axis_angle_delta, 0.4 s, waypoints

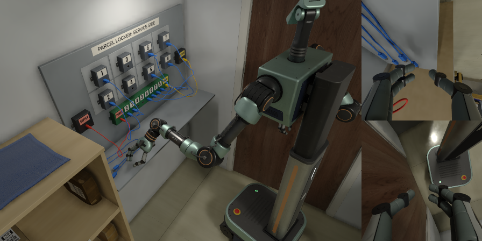R 101 -257 780, -25 -4 -97, 14 99 -8, 27, tips 0 -23 145, 12 22 147, -12 21 146. L 503 612 882, 16 71 -68, -98 3 -19, 27, tips 0 23 145, 12 -22 146, -12 -21 147. Base. Camera -345 1012 1849, 59 -52 -62, -69 -72 -5

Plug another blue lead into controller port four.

right gripper: 2.7; thumb: 0.0 0.0 0.0; index: 0.0 0.0 0.0; middle: 0.0 0.0 0.0
left position: 3.1 7.0 -2.9; rotation: -0.38 -0.74 0.56 5.8; thumb: 0.0 0.0 0.0; index: 0.0 0.0 0.0; middle: 0.0 0.0 -0.1
base: 0.0 0.0 0.0
